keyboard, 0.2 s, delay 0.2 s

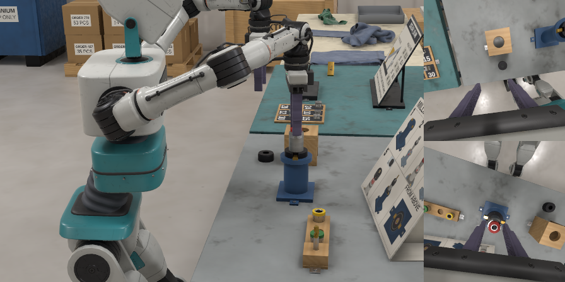R 208 610 1794, 0 100 0, 2 0 100, 48. L 132 570 2113, 0 100 0, -20 0 -98, 76. Base. Camera 805, -1 34 94, 100 3 0

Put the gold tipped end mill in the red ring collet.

R> r7 s1 x1 L> d1 f7 s2 q1
